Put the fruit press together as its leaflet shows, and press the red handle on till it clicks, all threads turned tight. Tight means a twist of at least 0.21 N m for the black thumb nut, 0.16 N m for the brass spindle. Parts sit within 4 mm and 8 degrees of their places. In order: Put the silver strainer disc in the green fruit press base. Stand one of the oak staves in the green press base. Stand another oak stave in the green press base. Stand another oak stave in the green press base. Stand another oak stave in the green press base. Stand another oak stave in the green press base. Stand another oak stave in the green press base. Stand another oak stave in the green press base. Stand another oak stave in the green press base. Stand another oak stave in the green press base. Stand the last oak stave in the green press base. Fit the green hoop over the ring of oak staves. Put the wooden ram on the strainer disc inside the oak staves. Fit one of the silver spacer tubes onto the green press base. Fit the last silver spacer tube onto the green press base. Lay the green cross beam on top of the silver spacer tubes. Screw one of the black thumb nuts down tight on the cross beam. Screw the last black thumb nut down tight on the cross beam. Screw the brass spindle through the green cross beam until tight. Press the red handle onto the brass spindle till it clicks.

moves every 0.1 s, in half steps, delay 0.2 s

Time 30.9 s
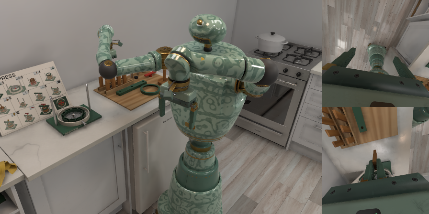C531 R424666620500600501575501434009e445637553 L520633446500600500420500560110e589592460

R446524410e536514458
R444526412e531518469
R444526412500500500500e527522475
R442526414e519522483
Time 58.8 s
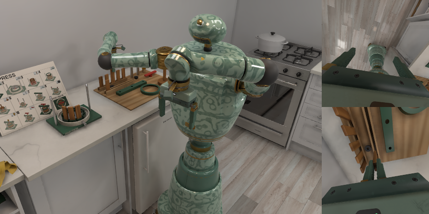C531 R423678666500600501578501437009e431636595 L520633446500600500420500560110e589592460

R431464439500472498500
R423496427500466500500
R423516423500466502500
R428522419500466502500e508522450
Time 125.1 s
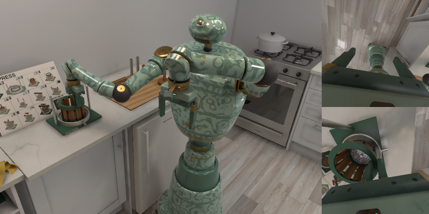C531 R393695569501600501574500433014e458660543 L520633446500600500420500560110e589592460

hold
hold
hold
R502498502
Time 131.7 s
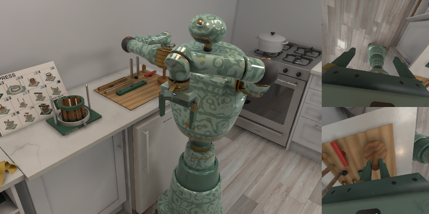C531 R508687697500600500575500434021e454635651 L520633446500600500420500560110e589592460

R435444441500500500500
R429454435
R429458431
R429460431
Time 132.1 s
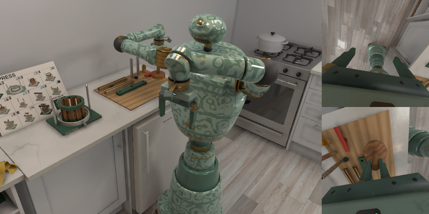C531 R495676686501600501575500434021e442630636 L520633446500600500420500560110e589592460

R427460431
R427462431
R427462431
R427462431e484492399
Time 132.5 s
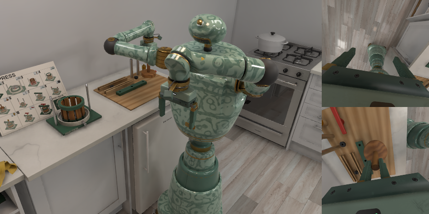C531 R477667669501600501575500433021e434627615 L520633446500600500420500560110e589592460

R427462429e492496400
R427464429
R427466429
R425468431
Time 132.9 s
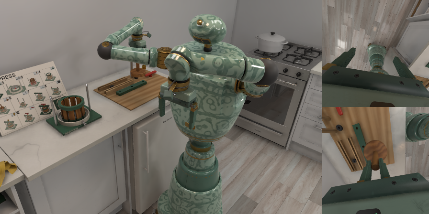C531 R461659653501600501575500433021e432626593 L520633446500600500420500560110e589592460

R425468431
R425470429
R425472427
R425472427e531484427
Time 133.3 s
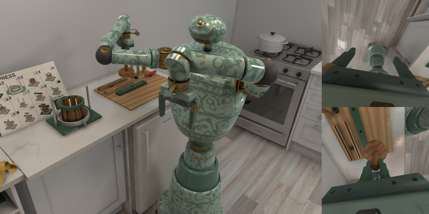C531 R446654640501600501575500433021e435625573 L520633446500600500420500560110e589592460

R425474429e535472432
R425476427e536470442
R425476427e532476453
R423478427e528474461
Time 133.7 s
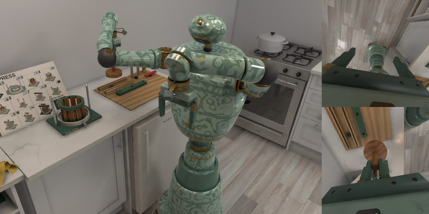C531 R430648624501600501574500433021e442621558 L520633446500600500420500560110e589592460

R423480427e529472469
R423482427498500502500e523476477
R423484427e515480487
R423484425e510484494
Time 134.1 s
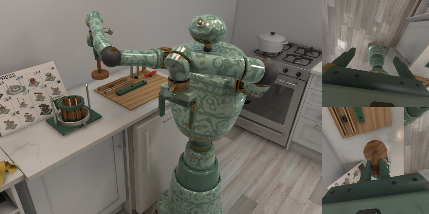C531 R410644606501600501574500433021e448616551 L520633446500600500420500560110e589592460

R423486425e504482502
R423494425e494494508
R425506427e490506510
R431530435e484524511
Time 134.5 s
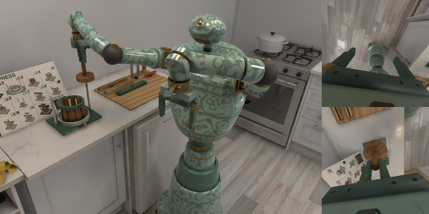C531 R393643590501600502574500433021e449613551 L520633446500600500420500560110e589592460

R440556445e478550511
R456578460e480570505
R477588477
R492572490
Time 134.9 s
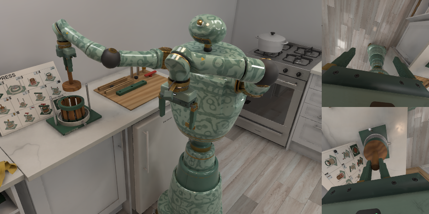C531 R382654580500600501574501433021e445623553 L520633446500600500420500560110e589592460

R500550498500500500500
R502524502
hold
hold
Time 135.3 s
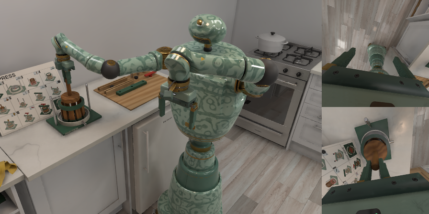C531 R381666579500600501574501433021e445634552 L520633446500600500420500560110e589592460

hold
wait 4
R500510502
R500528500
R502548502
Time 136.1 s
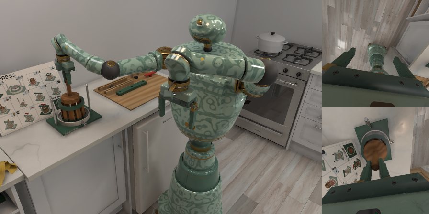C531 R381668579500600501575501433021e445634552 L520633446500600500420500560110e589592460

R502562502
R502568502
R502566502
R500550500
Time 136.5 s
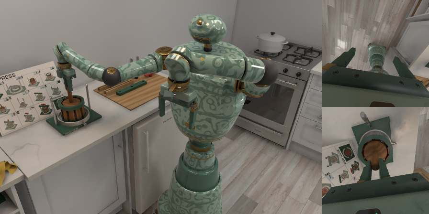C531 R381680579500600501575501433021e446645552 L520633446500600500420500560110e589592460

R500532500
R502516502
hold
hold
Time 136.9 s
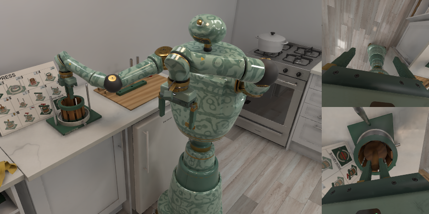C531 R381689579500600501575501433021e447652553 L520633446500600500420500560110e589592460

hold
R500508500
R500518500
R500522500
R500520500
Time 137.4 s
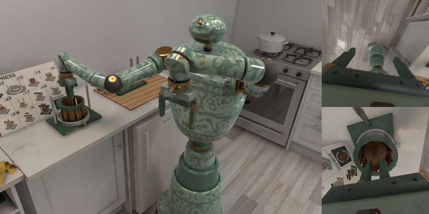C531 R381691579500600501575501433021e447654554 L520633446500600500420500560110e589592460

R502510502
R502502502
hold
hold
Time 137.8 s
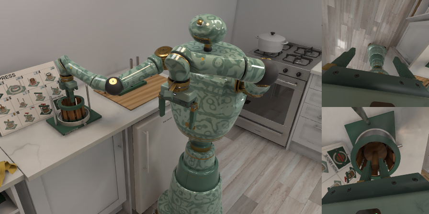C531 R381694579500600501574501433021e447656554 L520633446500600500420500560110e589592460

R500502500500500500523
hold
hold
R502498502
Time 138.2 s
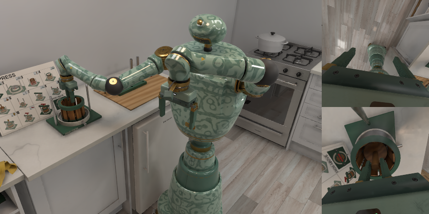C531 R381694579500600501574501433044e447656554 L520633446500600500420500560110e589592460

R502496502
R502478500
R502456502
R507432514
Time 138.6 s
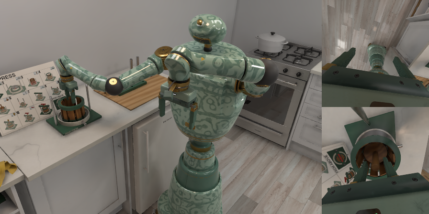C531 R381692579500600501574501433044e447655554 L520633446500600500420500560110e589592460

R515418531
R531430559
R542452582
R546470594
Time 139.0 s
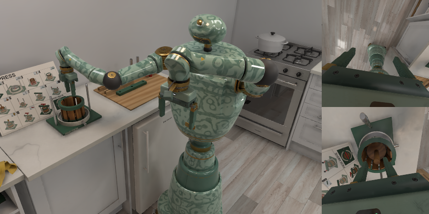C531 R383678584500600501575501433044e445642552 L520633446500600500420500560110e589592460

R548482598
R550486600
R550488600
R550488600
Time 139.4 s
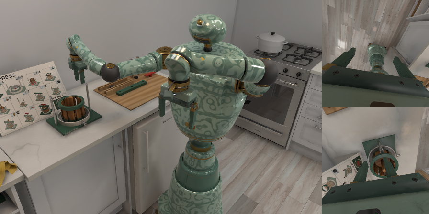C531 R395672607500600500575500433044e443635555 L520633446500600500420500560110e589592460

R550488600
R550490600
R548490600
R548492600
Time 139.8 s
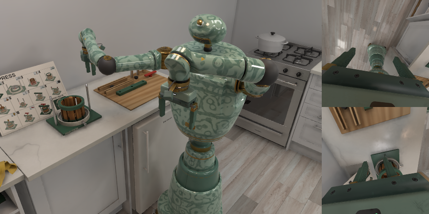C531 R405669626500600500575500433044e438629565 L520633446500600500420500560110e589592460

R550494600502498500500
R550496600
R548498598
R548500598
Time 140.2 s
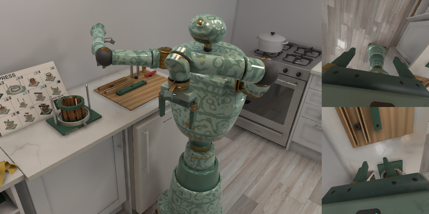C531 R417668650500600500575500434044e433624580 L520633446500600500420500560110e589592460

R548500600
R548502600
R550504600
R548506600
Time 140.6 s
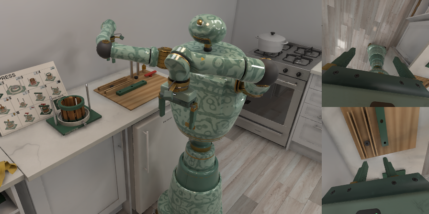C531 R427668669501600500575499434044e432622600 L520633446500600500420500560110e589592460

R548508598
R548510598
R548512598
R548514600
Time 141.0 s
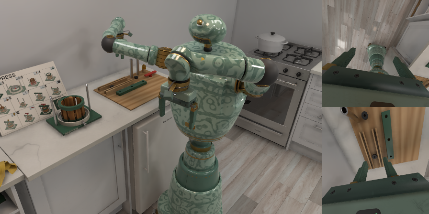C531 R439670693501600500575499434044e436623621 L520633446500600500420500560110e589592460

R546512600
R546512600502498502500
R546514600
R546516598
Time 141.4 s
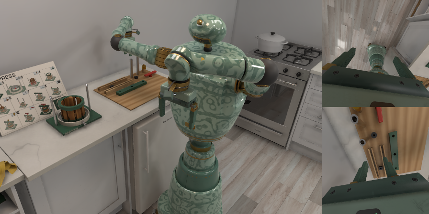C531 R448673712501600500575499434044e448630644 L520633446500600500420500560110e589592460

R544520590
R531526561
R515530531
R503520512
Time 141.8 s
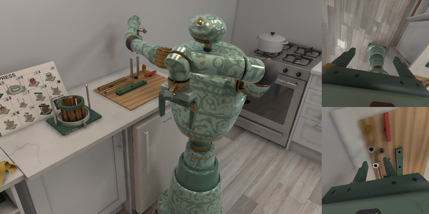C531 R459677732502600499576498435044e467636662 L520633446500600500420500560110e589592460

R498506504
hold
hold
R500516500
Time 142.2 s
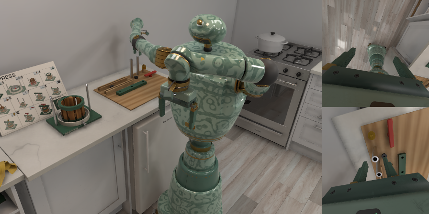C531 R460681734501600500576500435044e469636663 L520633446500600500420500560110e589592460

R500536500
R498542500
R500538500
R500522500
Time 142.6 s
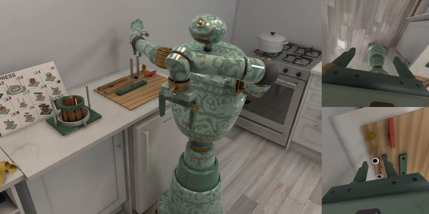C531 R460686734500600500576500435044e469639663 L520633446500600500420500560110e589592460

hold
hold
R502498500500500500460
R502498500500500500460
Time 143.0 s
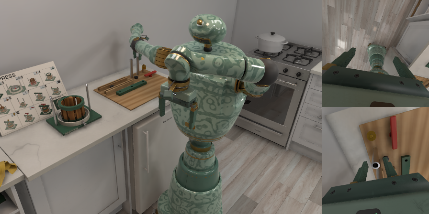C531 R459690734500600501576500435044e468640662 L520633446500600500420500560110e589592460

R500500500500500500470
R500500500
hold
hold
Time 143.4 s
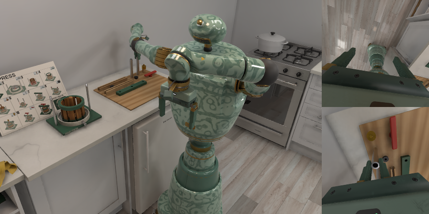C531 R460690734501600501576500435021e468640662 L520633446500600500420500560110e589592460

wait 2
R500480500
R500456500
R502426500
R500408496
R495416472
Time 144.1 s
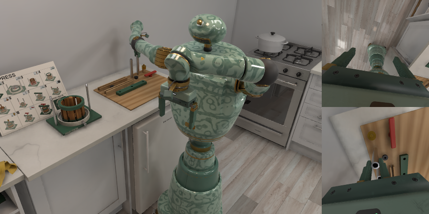C531 R460678734501600501576500435021e469636663 L520633446500600500420500560110e589592460

R486436445
R476456419500500500500
R474470403
R475476395
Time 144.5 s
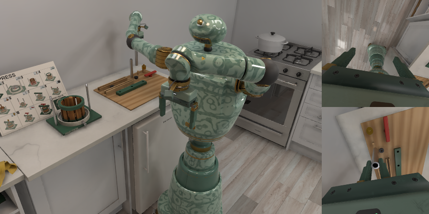C531 R456666721500600502576502435021e456632653 L520633446500600500420500560110e589592460

R477476393
R475476395
R473476395
R471476395498502498500
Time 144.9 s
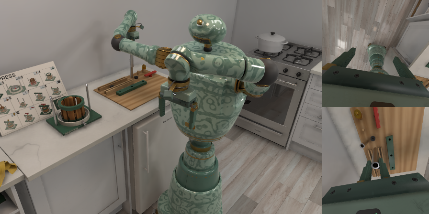C531 R450660698500600502576501435021e440627631 L520633446500600500420500560110e589592460

R469474397
R468474399
R466474399
R464474399
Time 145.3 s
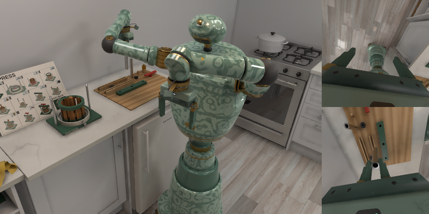C531 R443655676500600502575501434021e433623609 L520633446500600500420500560110e589592460

R462474402
R460474402
R458474402
R454474404
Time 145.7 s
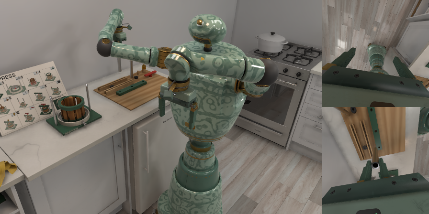C531 R433650654501600502575501434021e433620588 L520633446500600500420500560110e589592460

R452474406
R448472408498502500500e527482427
R446472410e531474433
R446474410e535470436
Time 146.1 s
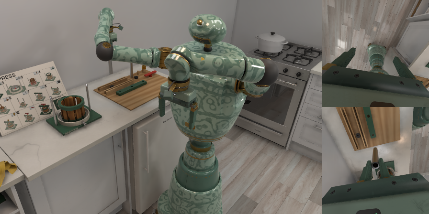C531 R422644634501600502574501433021e437618570 L520633446500600500420500560110e589592460

R444474410e536472444
R444472410e532468459
R444474412498500500500e529474467
R444478414e523480475
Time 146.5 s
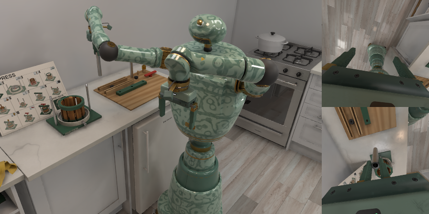C531 R411640617501600502574501433021e445612558 L520633446500600500420500560110e589592460

R449484422e519484481
R464502446e511498485
R481520471e505508488
R493516488
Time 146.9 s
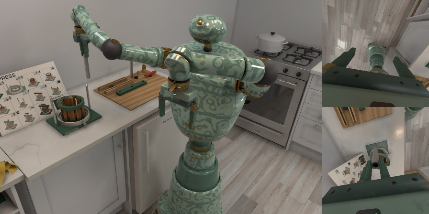C531 R400638600501600502574501433021e449609553 L520633446500600500420500560110e589592460

R500504498
hold
hold
R500510502
R500522502
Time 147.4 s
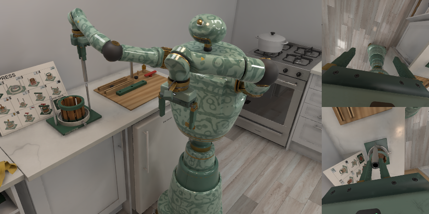C531 R399640599500600501574501433021e449610552 L520633446500600500420500560110e589592460

R502526502502500498500
R502526500
R500526500
R500524502
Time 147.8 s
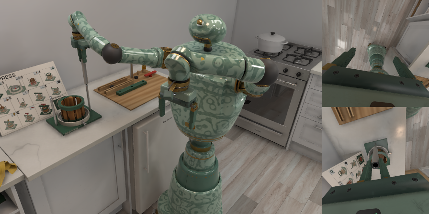C531 R399645599501600502574501433021e448615551 L520633446500600500420500560110e589592460

R502514502
hold
hold
hold
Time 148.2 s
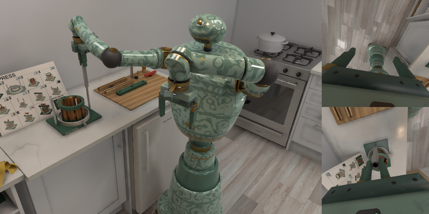C531 R399649599501600502574500433021e448618551 L520633446500600500420500560110e589592460

R502520502
R500544502
R500572500
R500594500
R502604502
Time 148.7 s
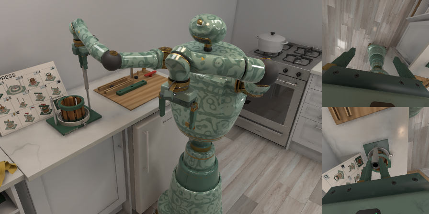C531 R399656599501600502574500433021e447626549 L520633446500600500420500560110e589592460

R502600502
R502586502
R502570502
R502552500
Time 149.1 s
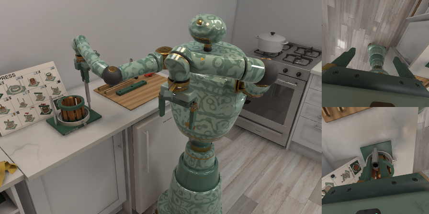C531 R399680599501600502574500433021e448646549 L520633446500600500420500560110e589592460

R500536500
R500518500
hold
hold
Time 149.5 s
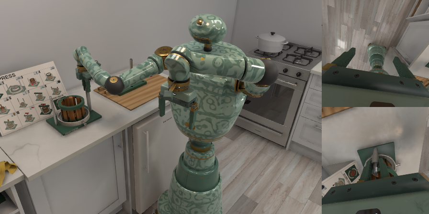C531 R399689599501600502574500433021e449654550 L520633446500600500420500560110e589592460

hold
R500502500500500500519
hold
hold
hold
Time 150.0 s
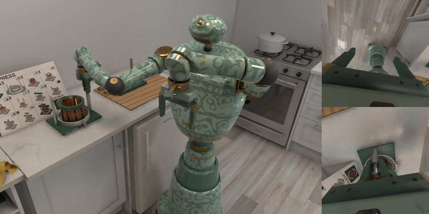C531 R399689599501600502574501433040e449654550 L520633446500600500420500560110e589592460

R502488502
R502470502
R500446500
R500422500
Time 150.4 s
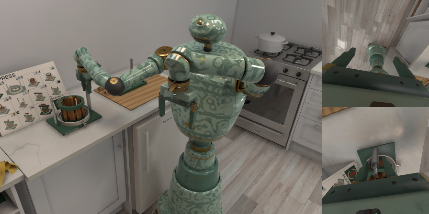C531 R399686599501600502574501433040e449652550 L520633446500600500420500560110e589592460

R509422516500500500506
R524446543
R535472569
R542490584
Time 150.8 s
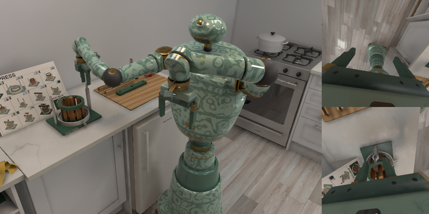C531 R400672601501600502574501433046e446638550 L520633446500600500420500560110e589592460

R546500592500500500500
R548502594
R548502594
R548504596
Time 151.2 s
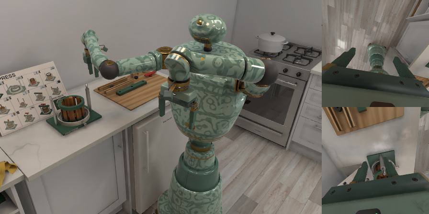C531 R410671620501600501574500433046e441633558 L520633446500600500420500560110e589592460

R548504596
R548502594
R548502594502498500500
R548502594
